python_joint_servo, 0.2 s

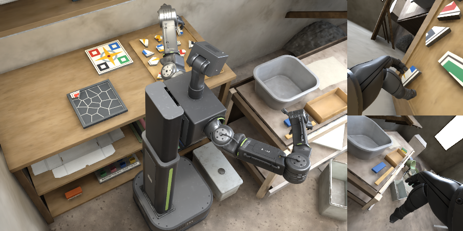R joints 117 66 -120 118 65 -59 60, 520 -269 114, 0 0 -100, 100 0 0, 81, tips 13 -10 103, 18 89 104, 3 90 105, -11 90 102, -24 88 86. L joints -42 123 -38 60 44 40 68, 407 718 55, 3 25 -97, -98 18 1, 52, tips 13 -7 104, 20 -72 105, 6 -72 105, -8 -33 55, -18 -33 50. Torso joints 641. Base. Camera -570 -743 1492, 34 49 -80, 86 -51 6
right.servo_j([2.037, 1.151, -2.088, 2.058, 1.136, -1.021, 1.051])
right.gripper.move(0.081)
right.move_thumb(0.013, -0.010, 0.103)
right.move_index(0.018, 0.089, 0.104)
right.move_middle(0.003, 0.090, 0.105)
right.move_ring(-0.011, 0.090, 0.102)
right.move_little(-0.024, 0.088, 0.086)
left.servo_j([-0.728, 2.138, -0.664, 1.040, 0.774, 0.704, 1.186])
left.gripper.move(0.052)
left.move_thumb(0.013, -0.007, 0.104)
left.move_index(0.020, -0.072, 0.105)
left.move_middle(0.006, -0.072, 0.105)
left.move_ring(-0.008, -0.033, 0.055)
left.move_little(-0.018, -0.033, 0.050)
torso.move(0.641)
base.move(0.000, 0.000, 0.000)

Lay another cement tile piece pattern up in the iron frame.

right.servo_j([2.038, 1.153, -2.087, 2.060, 1.136, -1.022, 1.051])
left.servo_j([-0.931, 2.130, -0.511, 0.881, 0.777, 0.713, 1.286])
left.move_middle(0.006, -0.071, 0.105)
left.move_ring(-0.008, -0.034, 0.055)
